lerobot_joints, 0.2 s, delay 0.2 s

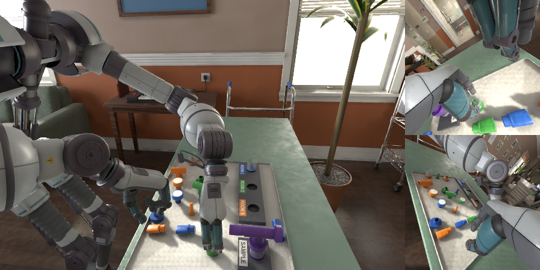R joints 93 83 -96 136 51 -40 31, 493 -268 148, 0 1 -100, 82 57 1, 12, tips 21 35 153, 23 81 155, 9 54 93. L joints 79 12 -76 86 65 -57 -13, 645 -247 62, 0 0 -100, -17 99 0, 34, tips 21 -31 154, 30 -85 155, 6 -87 155. Torso joints 485. Base. Camera 702 -713 592, -14 89 -43, 99 14 -3
{"right_j1.pos": 92.9, "right_j2.pos": 83.4, "right_j3.pos": -95.6, "right_j4.pos": 136.0, "right_j5.pos": 51.3, "right_j6.pos": -40.5, "right_j7.pos": 31.0, "right_grip.pos": 10, "right_thumb_x.pos": 21.3, "right_thumb_y.pos": 34.7, "right_thumb_z.pos": 153.1, "right_index_x.pos": 23.0, "right_index_y.pos": 81.1, "right_index_z.pos": 154.8, "right_middle_x.pos": 8.7, "right_middle_y.pos": 54.1, "right_middle_z.pos": 92.8, "left_j1.pos": 79.1, "left_j2.pos": 11.6, "left_j3.pos": -75.9, "left_j4.pos": 85.8, "left_j5.pos": 65.1, "left_j6.pos": -57.0, "left_j7.pos": -13.4, "left_grip.pos": 29, "left_thumb_x.pos": 21.3, "left_thumb_y.pos": -31.3, "left_thumb_z.pos": 153.5, "left_index_x.pos": 29.8, "left_index_y.pos": -85.5, "left_index_z.pos": 154.9, "left_middle_x.pos": 5.8, "left_middle_y.pos": -86.9, "left_middle_z.pos": 154.6, "t1.pos": 485.1, "forward.pos": 0.0, "left.pos": 0.0, "turn_left.pos": 0.0}

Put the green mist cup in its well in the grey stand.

{"right_j1.pos": 92.9, "right_j2.pos": 83.4, "right_j3.pos": -95.6, "right_j4.pos": 136.0, "right_j5.pos": 51.3, "right_j6.pos": -40.5, "right_j7.pos": 31.0, "right_grip.pos": 11, "right_thumb_x.pos": 21.4, "right_thumb_y.pos": 34.7, "right_thumb_z.pos": 153.1, "right_index_x.pos": 22.7, "right_index_y.pos": 81.4, "right_index_z.pos": 155.2, "right_middle_x.pos": 8.7, "right_middle_y.pos": 54.2, "right_middle_z.pos": 92.2, "left_j1.pos": 79.1, "left_j2.pos": 11.6, "left_j3.pos": -75.9, "left_j4.pos": 85.8, "left_j5.pos": 65.1, "left_j6.pos": -57.0, "left_j7.pos": -13.4, "left_grip.pos": 14, "left_thumb_x.pos": 21.8, "left_thumb_y.pos": -38.1, "left_thumb_z.pos": 151.8, "left_index_x.pos": 29.9, "left_index_y.pos": -78.8, "left_index_z.pos": 153.7, "left_middle_x.pos": 5.8, "left_middle_y.pos": -83.1, "left_middle_z.pos": 153.4, "t1.pos": 485.2, "forward.pos": 0.0, "left.pos": -0.1, "turn_left.pos": 0.0}
